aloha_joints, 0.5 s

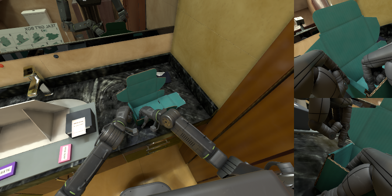R joints 8 24 -32 102 39 -39 4, 478 -39 25, 11 42 -90, 84 44 31, 32, tips 32 -6 103, 14 40 104, 5 36 63, -9 34 56, -19 32 50. L joints 5 17 -41 112 -17 -46 55, 482 4 80, 40 -36 -84, -90 4 -44, 0, tips 18 -37 67, 14 -40 104, 5 -37 63, -8 -34 56, -19 -33 50. Torso joints 794. Base. Head -10 51. Camera 126 -13 638, 62 -11 -78, -17 -98 0
[0.086, 0.300, -0.713, 1.963, -0.290, -0.797, 0.962, 0.00, 0.018, -0.037, 0.067, 0.014, -0.040, 0.104, 0.005, -0.037, 0.063, -0.008, -0.034, 0.056, -0.019, -0.033, 0.050, 0.136, 0.411, -0.563, 1.773, 0.676, -0.678, 0.063, 0.40, 0.032, -0.006, 0.103, 0.014, 0.040, 0.104, 0.005, 0.036, 0.063, -0.009, 0.034, 0.056, -0.019, 0.032, 0.050, 0.794, 0.000, 0.000, 0.000, -0.175, 0.891]

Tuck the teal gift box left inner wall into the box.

[0.088, 0.295, -0.714, 1.953, -0.292, -0.794, 0.963, 0.00, 0.018, -0.037, 0.068, 0.014, -0.043, 0.105, 0.005, -0.036, 0.063, -0.008, -0.034, 0.056, -0.019, -0.033, 0.051, 0.128, 0.371, -0.570, 1.776, 0.620, -0.692, 0.084, 0.39, 0.032, -0.005, 0.103, 0.015, 0.040, 0.105, 0.005, 0.036, 0.063, -0.009, 0.034, 0.056, -0.018, 0.032, 0.050, 0.793, 0.000, 0.000, 0.000, -0.176, 0.891]
